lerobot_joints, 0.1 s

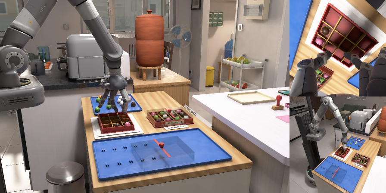R joints -9 30 -10 122 -12 30 -110, 518 -34 88, 4 -13 -99, -28 95 -13, 38, tips 0 -32 176, 30 125 157, 0 29 178, -30 125 157. Torso joints 808. Base. Camera -8 -1214 535, 47 83 -29, 87 -50 -1
{"j1.pos": -9.2, "j2.pos": 30.2, "j3.pos": -10.3, "j4.pos": 122.0, "j5.pos": -12.3, "j6.pos": 30.4, "j7.pos": -109.5, "grip.pos": 25, "thumb_x.pos": 0.0, "thumb_y.pos": -31.9, "thumb_z.pos": 175.6, "index_x.pos": 30.3, "index_y.pos": 124.6, "index_z.pos": 157.1, "middle_x.pos": 0.0, "middle_y.pos": 29.3, "middle_z.pos": 178.2, "ring_x.pos": -30.3, "ring_y.pos": 124.6, "ring_z.pos": 157.1, "t1.pos": 808.0, "forward.pos": 0.0, "left.pos": 0.0, "turn_left.pos": 0.0}

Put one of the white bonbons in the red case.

{"j1.pos": -12.6, "j2.pos": 32.4, "j3.pos": -8.9, "j4.pos": 116.9, "j5.pos": -10.8, "j6.pos": 34.4, "j7.pos": -110.9, "grip.pos": 25, "thumb_x.pos": 0.0, "thumb_y.pos": -31.8, "thumb_z.pos": 175.7, "index_x.pos": 30.3, "index_y.pos": 124.8, "index_z.pos": 156.6, "middle_x.pos": 0.0, "middle_y.pos": 29.6, "middle_z.pos": 178.3, "ring_x.pos": -30.3, "ring_y.pos": 124.8, "ring_z.pos": 156.6, "t1.pos": 807.8, "forward.pos": -0.1, "left.pos": 0.0, "turn_left.pos": 0.0}
